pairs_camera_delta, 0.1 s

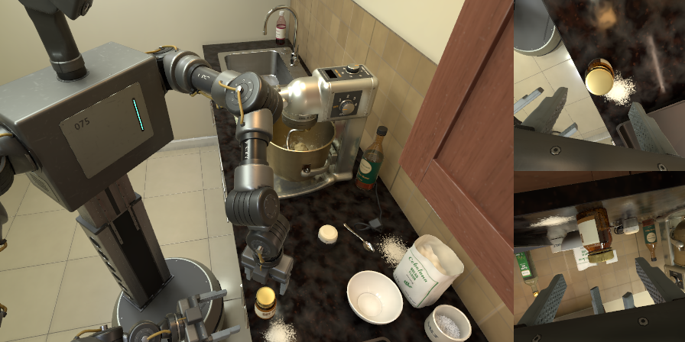R -73 362 825, 90 -11 43, -39 -64 66, 90. L 24 278 800, 0 72 70, 90 30 -31, 80. Camera 933, 0 -72 -70

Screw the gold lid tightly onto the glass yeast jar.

done
